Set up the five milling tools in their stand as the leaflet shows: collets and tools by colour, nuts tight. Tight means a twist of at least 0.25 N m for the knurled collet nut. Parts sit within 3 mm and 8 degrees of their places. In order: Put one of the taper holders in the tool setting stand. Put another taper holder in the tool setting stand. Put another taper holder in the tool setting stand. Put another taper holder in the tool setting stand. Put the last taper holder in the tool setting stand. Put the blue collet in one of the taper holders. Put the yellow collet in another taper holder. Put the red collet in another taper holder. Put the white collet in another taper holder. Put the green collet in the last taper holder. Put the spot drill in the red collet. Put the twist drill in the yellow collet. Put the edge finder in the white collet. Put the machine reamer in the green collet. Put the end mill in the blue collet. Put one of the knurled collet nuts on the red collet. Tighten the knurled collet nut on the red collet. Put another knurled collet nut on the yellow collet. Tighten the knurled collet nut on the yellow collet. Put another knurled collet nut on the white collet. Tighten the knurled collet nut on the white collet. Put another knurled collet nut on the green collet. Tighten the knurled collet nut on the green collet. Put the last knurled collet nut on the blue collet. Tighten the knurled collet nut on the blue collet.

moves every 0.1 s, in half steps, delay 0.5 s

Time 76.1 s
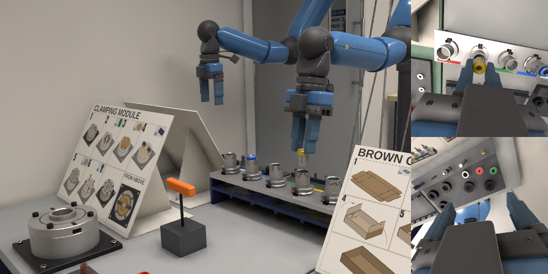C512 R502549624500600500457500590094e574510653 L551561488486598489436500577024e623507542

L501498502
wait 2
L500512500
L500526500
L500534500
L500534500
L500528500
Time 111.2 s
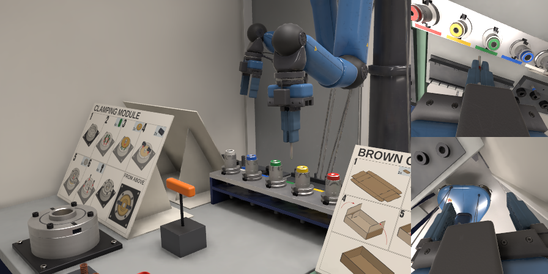C512 R536551671482598496476499597094e619524686 L550558501500600494421503561005e598524563

L519504458502490496500
L508502481502496499500
L504498495500498500500
hold
L500500500
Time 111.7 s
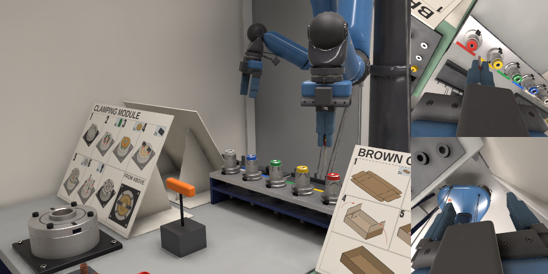C512 R536551670482598496476499597094e619524686 L562556474499600500407500536005e594519546

L500502500
L500512500
L500522500
L500526500
L500526500
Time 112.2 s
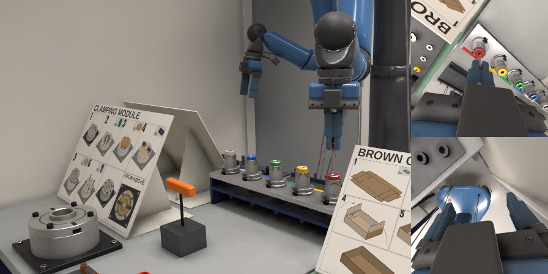C512 R536551671482598496476499597094e619524686 L563556473500600500406500535005e594519544

L500532500
L500536500
L500530500
L500518500500500500514
L500508500
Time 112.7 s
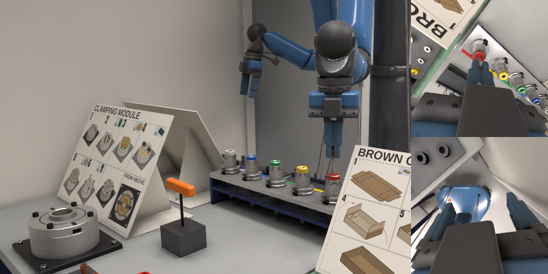C512 R536551670482598496476499597094e619524686 L563562473500600500406500535005e594519545

hold
hold
L500500500
hold
hold
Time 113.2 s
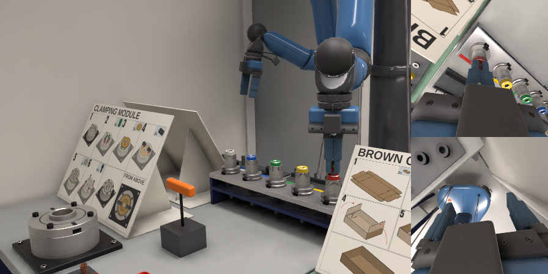C512 R536551671482598496476499597094e619524686 L563568473500600500406500535007e595519546

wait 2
L506494518
L512488536500500500503
L506486555500504500500
L496486571502510499500
L476490588503518498500
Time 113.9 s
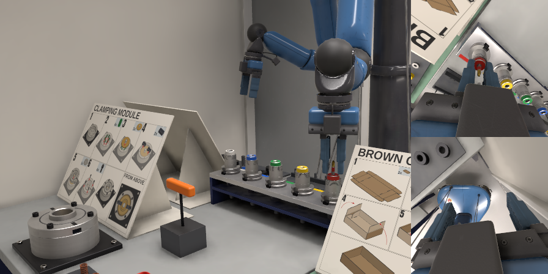C512 R536551670482598496476499597094e619524686 L563568473500600500406500535019e595519546

L459496598503524498500
L449502601505530496500
L444504602505532496500
L443504603505534496500
L443506603504538499500
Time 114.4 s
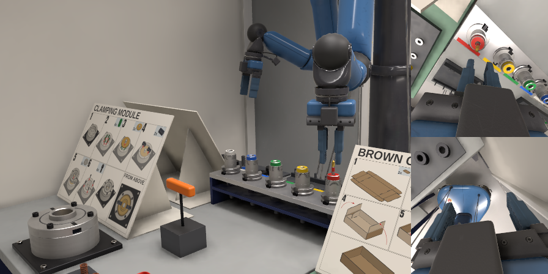C512 R536551670482598496476499597094e619524686 L563565487500600500408500540022e598523558

L439506601506538501500
L437506600506538501500
L435504599504538502500
L432506599504538502500
L432506596505536504500
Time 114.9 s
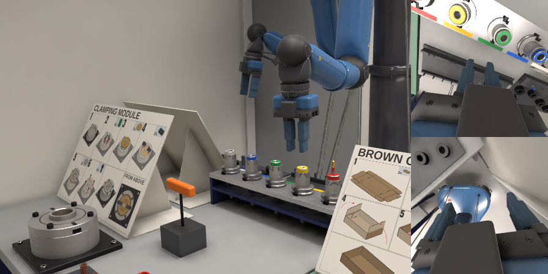C512 R536551670482598496476499597094e619524686 L548566515504600503424502566022e601525570

L431506597505536504500
L432504599504536502500
L436504601504536502500
L439506601502534503500
L439506601502532503500
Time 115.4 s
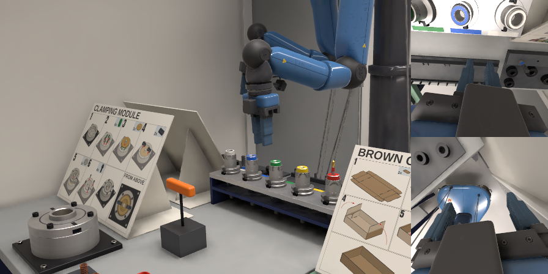C512 R536551670482598496476499597094e619524686 L531567543505600504453499588022e599525572

L438504604502532503500
L438504604502532503500
L439506601501530504500
L439506601501530504500
L439508601501530504500
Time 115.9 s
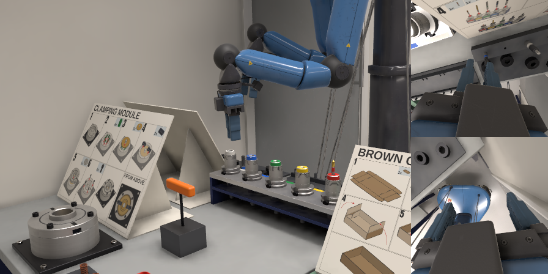C512 R536551670482598496476499597094e619524686 L514569571505600504484497599022e588523575

L439510601498528504500
L444512592498524504500
L452512579499522506500
L463510558499516506500
L476506538498510504500
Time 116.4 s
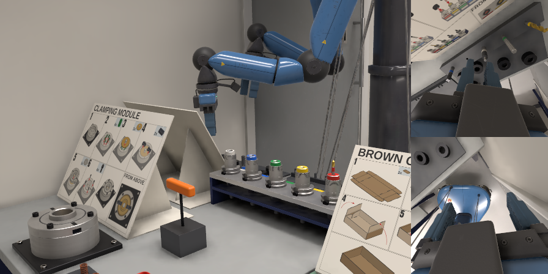C512 R536551670482598496476499597094e619524686 L497571599504600503514496599022e572518583

L489502518
hold
hold
L500514500
L500532500
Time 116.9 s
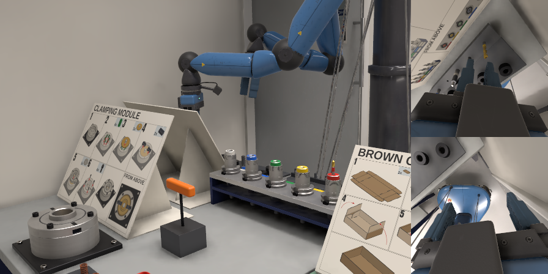C512 R536551671482598496476499597094e619524686 L485574620501600500533500594022e559509593

L501548502
L500560500
L500560500
L500552500
L500538500
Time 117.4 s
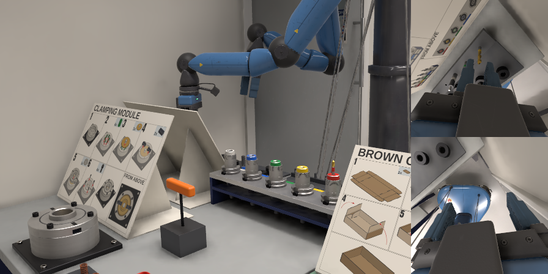C512 R536551670482598496476499597094e619524686 L484577621500600500534500594022e558509594

L502522499501500502478
L502510499
hold
hold
hold
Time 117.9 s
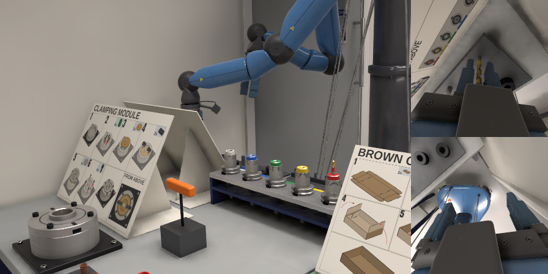C512 R536551670482598496476499597094e619524686 L484592621500600500534500594022e554505596

hold
L500496500
L500482500
L500464500
L502444489500496500500
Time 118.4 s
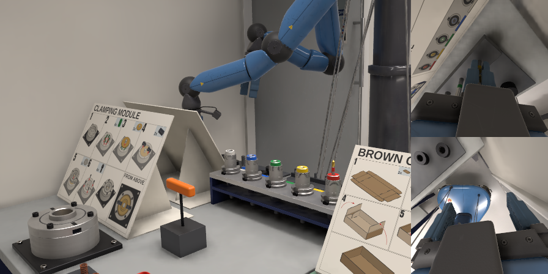C512 R536551670482598496476499597094e619524686 L484594621500600500534500594007e554505595

L502430473503490500500
L508432441504478502500
L515440411504468502500
L523450395506462501500
L530460390506460501500
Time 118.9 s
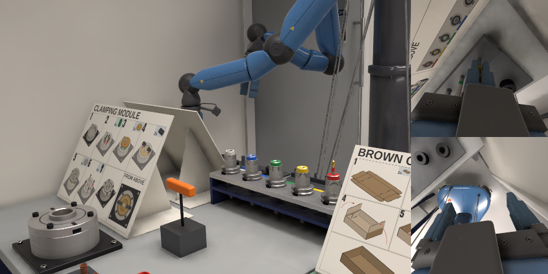C512 R536551671482598496476499597094e619524686 L484588621499600500534500594007e557508594

L539468388504460502500
L545472391503462500500
L552476393503464498500
L556480395502464496500
L559484393501464494500
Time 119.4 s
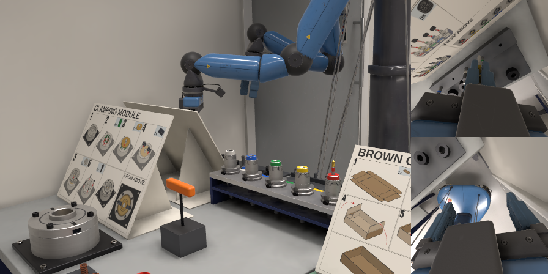C512 R536551670482598496476499597094e619524686 L488571600496600505508495600007e570517582

L559486393501466494500
L559484393500468497500
L559480393500468500500
L559480393500470500500
L559480396498470501500
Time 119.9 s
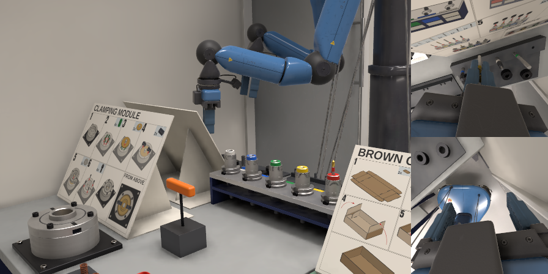C512 R536551671482598496476499597094e619524686 L502564571495600507473492596007e584522573

L561480394496470501500
L561482394496472501500
L562486393494474499500
L564492392493474498500
L563496390495474496500
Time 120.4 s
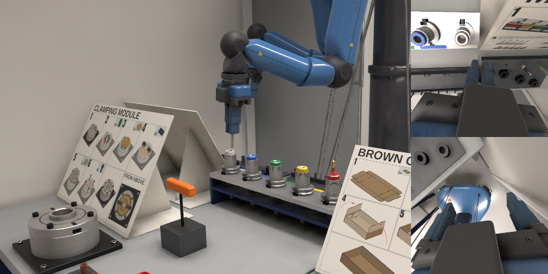C512 R536551670482598496476499597094e619524686 L518559541494600507446491584007e592524568

L564500392494476495500
L561502402495480494500
L555504416498484491500
L543504438500488493500
L528502461501492494500
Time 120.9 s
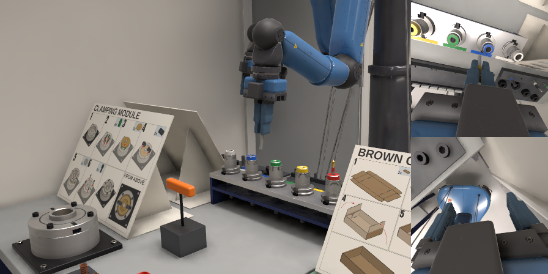C512 R536551670482598496476499597094e619524686 L535555512492600501426493567007e594523562

L516500481
L505500494499498498500
hold
hold
L498510501502500499500
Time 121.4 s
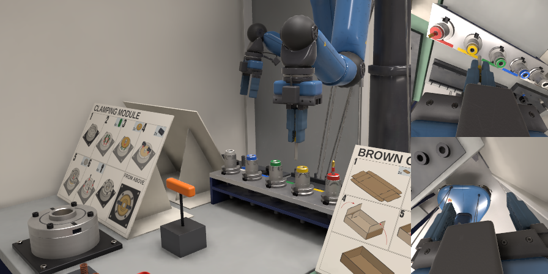C512 R536551670482598496476499597094e619524686 L549556490498600499416499555007e593521554

L496522501
L497526500502500499500
L500526500
L500532500
L501536502
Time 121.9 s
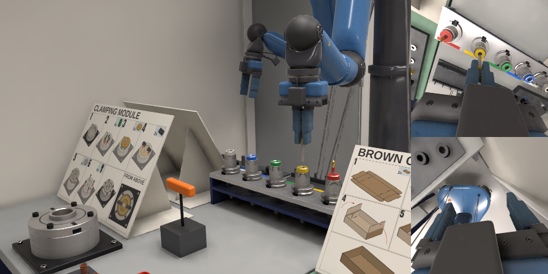C512 R536551671482598496476499597094e619524686 L551556489499600499416500554007e593521553

L501530502
L500520500500500500514
hold
L500502500
hold
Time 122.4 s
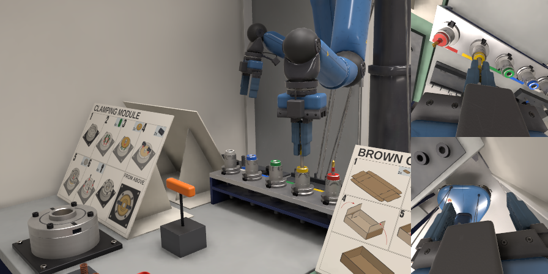C512 R536551670482598496476499597094e619524686 L550565489500600500416500554007e593522554

hold
hold
hold
hold
hold
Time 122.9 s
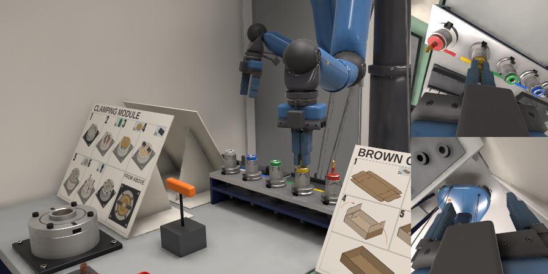C512 R536551671482598496476499597094e619524686 L550568489500600500416500554019e594522555

L509494516
L518488534500502500507
L516486555500506500500
L508488574502512499500
L489496591502524499500
L468504604500536497500
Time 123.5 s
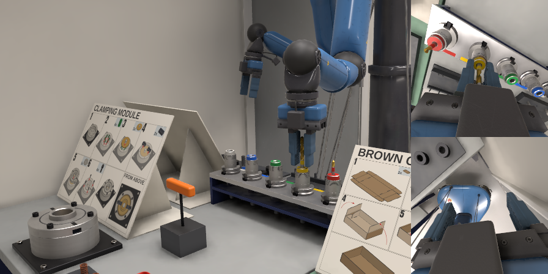C512 R536551670482598496476499597094e619524686 L550568489500600500416500554021e594522556

L457510610502542496500
L452512609503542498500
L445514606503540500500
L440516603502538503500
L437516602502538503500
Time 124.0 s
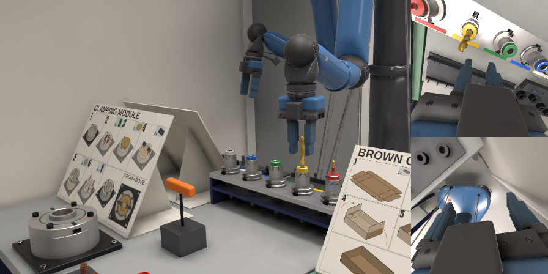C512 R536551671482598496476499597094e619524686 L551566509501600500424500565028e602525569

L435516604504538502500
L437516602504536502500
L438516604502536503500
L441516607501538502500
L442514606501536502500
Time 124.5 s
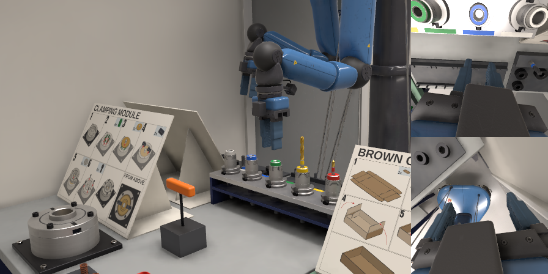C512 R536551670482598496476499597094e619524686 L536570539502600500455501589028e605525574

L441512607501534502500
L441512604501534502500
L445512596501530502500
L452512586501526502500
L464508565501518502500
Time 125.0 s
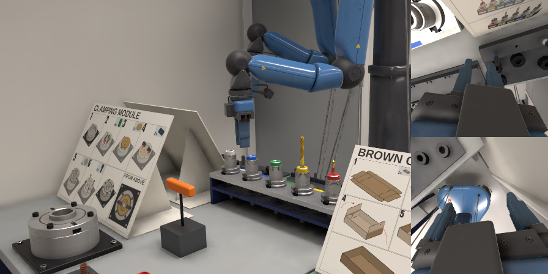C512 R536551670482598496476499597094e619524686 L520574568502600500489500599028e597525575

L476504541501512502500
L489502518
L496500505
L500500500501500502500
hold
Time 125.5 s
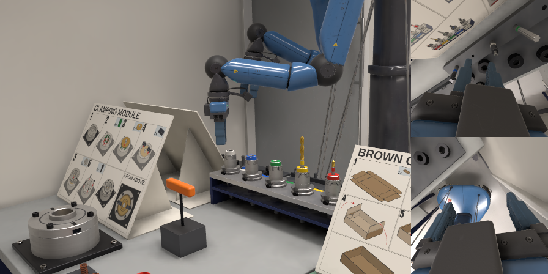C512 R536551671482598496476499597094e619524686 L505578595501600499518500598028e583522580

L500502500
L500516500
L500534500
L499552498
L499562498
